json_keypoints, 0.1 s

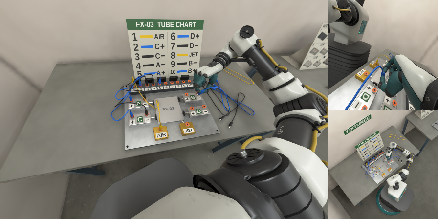R 342 -341 141, -35 40 -85, 9 92 39, 2, tips 18 35 106, 18 58 108, 6 45 63, -10 43 56, -22 42 51. Base. Head -27 48. Camera 142 -41 487, 46 -30 -84, -45 -89 7
{"arm": {"points": [384.4, -388.7, 243.2, 341.2, -351.2, 137.1, 343.3, -331.1, 145.6], "thumb": [17.9, 34.6, 106.3], "index": [18.3, 58.0, 107.7], "middle": [6.2, 45.1, 63.0], "ring": [-9.8, 42.8, 55.8], "little": [-21.7, 41.6, 51.2]}, "base": [0.0, 0.0, 0.000], "head": [-0.469, 0.838]}

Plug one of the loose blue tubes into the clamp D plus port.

{"arm": {"points": [393.8, -373.2, 225.2, 335.0, -341.8, 124.9, 340.4, -323.1, 129.6], "thumb": [18.9, 50.6, 97.3], "index": [21.3, 43.0, 98.7], "middle": [6.2, 44.4, 63.0], "ring": [-10.0, 42.3, 56.0], "little": [-21.0, 40.7, 51.9]}, "base": [0.0, 0.0, 0.001]}
